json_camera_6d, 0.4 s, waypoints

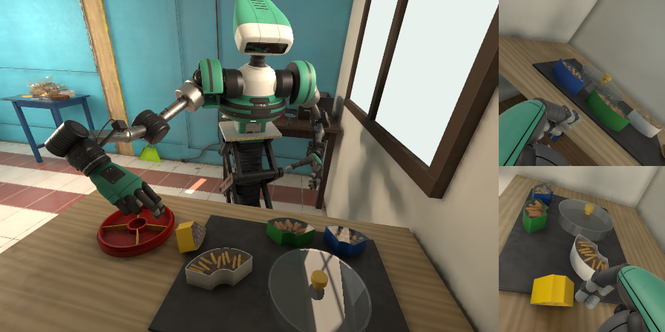R -250 101 561, 18 75 63, 85 20 -49, 61, tips 15 9 125, 24 85 126, 6 85 125, -9 40 66, -21 39 60. L 184 31 842, -83 44 -35, -53 -39 76, 96, tips 15 12 123, 21 -106 124, 4 -106 125, -13 -107 122, -28 -104 102. Base. Camera 467, 3 -90 -44
{"right": {"position": [-0.250, 0.101, 0.561], "rotation": [0.496, -0.628, 0.600, 0.849, 0.204, -0.487], "gripper": 0.061, "thumb": [0.015, 0.009, 0.125], "index": [0.024, 0.085, 0.126], "middle": [0.006, 0.085, 0.125], "ring": [-0.009, 0.040, 0.066], "little": [-0.021, 0.039, 0.060]}, "left": {"position": [0.184, 0.031, 0.842], "rotation": [-0.195, -0.812, -0.550, -0.528, -0.385, 0.756], "gripper": 0.096, "thumb": [0.015, 0.012, 0.123], "index": [0.021, -0.106, 0.124], "middle": [0.004, -0.106, 0.125], "ring": [-0.013, -0.107, 0.122], "little": [-0.028, -0.104, 0.102]}, "base": [0.000, 0.000, 0.000]}

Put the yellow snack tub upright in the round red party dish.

{"right": {"position": [-0.175, 0.108, 0.548], "rotation": [0.090, -0.518, 0.851, 0.969, -0.151, -0.194], "gripper": 0.066, "thumb": [0.015, 0.006, 0.125], "index": [0.024, 0.087, 0.126], "middle": [0.006, 0.087, 0.125], "ring": [-0.009, 0.040, 0.066], "little": [-0.021, 0.039, 0.060]}, "left": {"position": [0.184, 0.031, 0.842], "rotation": [-0.195, -0.812, -0.550, -0.528, -0.386, 0.756], "gripper": 0.096, "thumb": [0.015, 0.012, 0.123], "index": [0.021, -0.106, 0.124], "middle": [0.004, -0.106, 0.125], "ring": [-0.013, -0.107, 0.122], "little": [-0.028, -0.104, 0.102]}, "base": [0.000, 0.000, 0.000]}
